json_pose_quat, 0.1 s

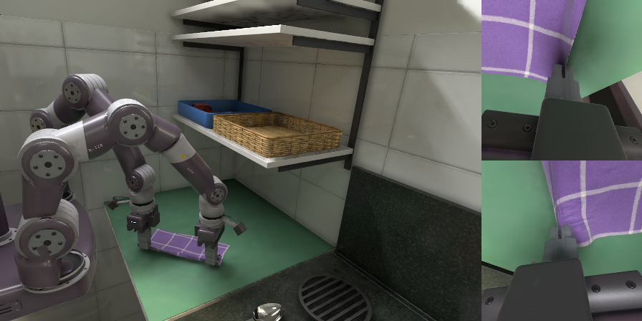R 433 -216 864, 2 1 -100, 73 69 2, 2. L 286 -57 865, 1 3 -100, -73 -68 -3, 2. Base. Camera 100 -836 1415, 53 79 -33, 84 -54 6
{"right": {"position": [0.433, -0.216, 0.864], "rotation": [0.006, 0.395, 0.919, 0.009], "gripper": 0.002}, "left": {"position": [0.286, -0.057, 0.865], "rotation": [0.017, -0.918, 0.397, -0.001], "gripper": 0.002}, "base": [0.000, 0.000, 0.000]}

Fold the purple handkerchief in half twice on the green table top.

{"right": {"position": [0.418, -0.230, 0.858], "rotation": [0.005, 0.395, 0.918, -0.002], "gripper": 0.016}, "left": {"position": [0.271, -0.071, 0.859], "rotation": [0.002, -0.918, 0.397, 0.005], "gripper": 0.016}}
